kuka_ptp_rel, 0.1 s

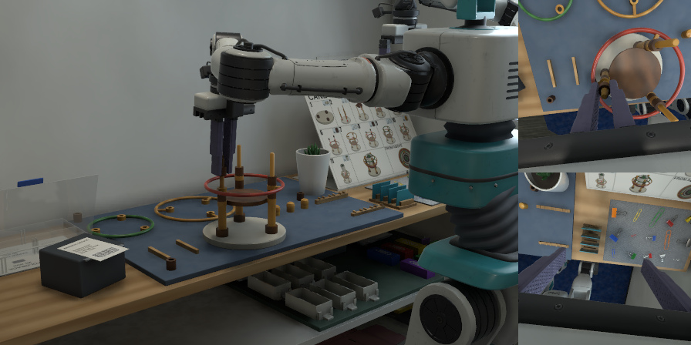R joints 117 46 -94 100 -69 102 -124, 435 -220 304, 0 0 -100, 0 -100 0, 128. L joints 112 78 -106 113 -87 90 -143, 409 388 181, 9 0 -100, 4 -100 0, 18. Torso joints 389. Base. Camera -804 1261 552, 75 -61 -25, -63 -78 0

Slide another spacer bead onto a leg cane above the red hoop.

L: PTP_REL {A1 -0.91, A2 0.15, A3 -0.35, A4 0.18, A5 -0.69, A6 -1.06, A7 0.06}
L: GRIP(0.0)
